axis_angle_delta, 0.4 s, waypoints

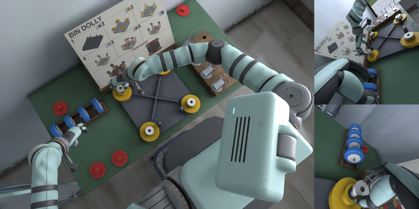R 506 128 88, 2 2 -100, 56 83 3, 29, tips 13 18 104, 20 60 105, 5 60 105. L 383 364 189, 0 -1 -100, -57 82 0, 36, tips 13 -15 104, 20 -64 105, 6 -64 105. Base. Camera 124 196 1089, 22 -15 -96, -57 -82 0

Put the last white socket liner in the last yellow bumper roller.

right position: 0.1 0.0 -0.3; gripper: 1.4; thumb: 0.2 1.7 -0.4; index: -0.2 -1.0 -0.2; middle: 0.0 -0.7 -0.2
left position: 0.0 -0.1 0.0; rotation: 0.80 -0.60 0.01 0.1; gripper: 3.6; thumb: 0.0 0.0 0.0; index: 0.0 0.0 0.0; middle: 0.0 0.0 0.0
base: 0.0 0.0 0.0
